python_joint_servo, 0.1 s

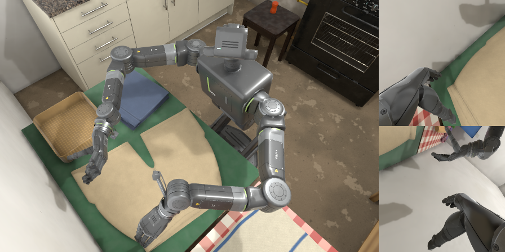R joints 104 30 -90 83 18 -13 -11, 739 -23 1067, 100 6 -4, -6 100 5, 96, tips 15 -12 123, 21 106 124, 4 106 125, -13 107 122, -28 104 102. L joints 100 46 -77 86 67 -73 37, 649 250 923, 0 0 -100, -100 6 0, 96, tips 15 12 123, 21 -106 124, 4 -106 125, -13 -107 122, -28 -104 102. Torso joints 176. Base. Camera 667 475 1871, -34 -41 -85, -77 64 0
right.servo_j([1.823, 0.529, -1.563, 1.454, 0.309, -0.225, -0.188])
right.gripper.move(0.096)
right.move_thumb(0.015, -0.012, 0.123)
right.move_index(0.021, 0.106, 0.124)
right.move_middle(0.004, 0.106, 0.125)
right.move_ring(-0.013, 0.107, 0.122)
right.move_little(-0.028, 0.104, 0.102)
left.servo_j([1.752, 0.797, -1.350, 1.492, 1.174, -1.268, 0.645])
left.gripper.move(0.096)
left.move_thumb(0.015, 0.012, 0.123)
left.move_index(0.021, -0.106, 0.124)
left.move_middle(0.004, -0.106, 0.125)
left.move_ring(-0.013, -0.107, 0.122)
left.move_little(-0.028, -0.104, 0.102)
torso.move(0.176)
base.move(0.000, 0.000, 0.000)

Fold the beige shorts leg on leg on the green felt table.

right.servo_j([1.810, 0.506, -1.517, 1.411, 0.523, -0.491, 0.021])
left.servo_j([1.749, 0.795, -1.352, 1.490, 1.173, -1.265, 0.645])
torso.move(0.177)
